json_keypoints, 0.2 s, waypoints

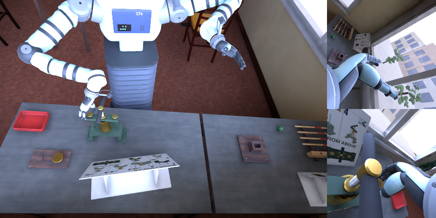R 421 -243 237, 1 1 -100, 68 -74 0, 31, tips 12 17 105, 20 61 105, 5 61 105. L 457 362 617, 94 -28 17, -33 -88 35, 81, tips 13 10 103, 18 -89 104, 3 -89 105. Base. Camera 954 -74 1094, -52 21 -83, 17 98 13
{"right": {"points": [419.5, -244.2, 357.3, 403.3, -224.3, 237.3, 438.0, -261.9, 237.3], "thumb": [12.1, 17.2, 104.9], "index": [20.1, 60.8, 105.0], "middle": [4.9, 61.2, 105.2]}, "left": {"points": [344.0, 396.4, 596.1, 440.8, 318.2, 634.2, 473.7, 406.5, 599.0], "thumb": [12.7, 10.3, 103.3], "index": [17.8, -89.0, 104.3], "middle": [3.4, -89.5, 105.3]}, "base": [0.0, 0.0, 0.000]}

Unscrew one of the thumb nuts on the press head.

{"right": {"points": [419.2, -242.5, 357.4, 403.8, -223.3, 237.2, 436.2, -262.3, 237.5], "thumb": [11.3, 17.2, 104.9], "index": [20.1, 60.4, 105.0], "middle": [4.9, 61.3, 105.2]}, "left": {"points": [343.6, 396.0, 596.2, 440.3, 317.8, 634.4, 473.3, 406.0, 599.2]}, "base": [-0.1, 0.1, 0.001]}
